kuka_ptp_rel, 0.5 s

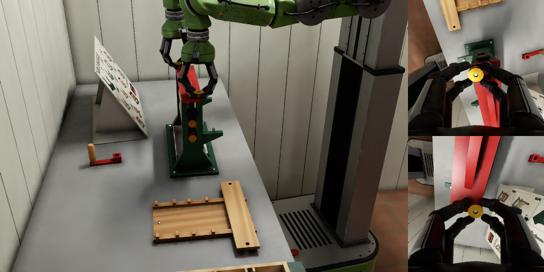R joints -16 21 20 76 108 162 115, 550 -67 261, -1 0 -100, 99 14 -1, 14, tips 19 -17 147, 18 13 144, -18 18 147, -18 -10 144. L joints -2 -10 84 28 134 126 -61, 536 185 262, 1 3 -100, 95 -32 0, 19, tips 19 16 146, 18 -19 146, -18 -14 145, -18 16 146. Torso joints 840. Base. Camera 785 1319 763, -20 -85 -49, -97 23 -1

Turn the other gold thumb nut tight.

R: PTP_REL {A1 0.04, A2 0.14, A3 -0.19, A4 0.00, A5 0.10, A6 -0.09, A7 0.05}
R: GRIP(26.4)
R: SET_thumb({thumb_x 0.0, thumb_y -1.0, thumb_z 0.0})
R: SET_index({index_x 0.0, index_y -1.8, index_z 0.5})
R: SET_ring({ring_x 0.0, ring_y 1.5, ring_z 0.5})
L: PTP_REL {A1 -0.02, A2 0.17, A3 -0.19, A4 -0.05, A5 0.04, A6 -0.09, A7 0.07}
L: GRIP(25.9)
L: SET_thumb({thumb_x 0.1, thumb_y -2.7, thumb_z 0.1})
L: SET_index({index_x 0.0, index_y 3.5, index_z 0.0})
L: SET_middle({middle_x 0.0, middle_y 2.2, middle_z -0.2})
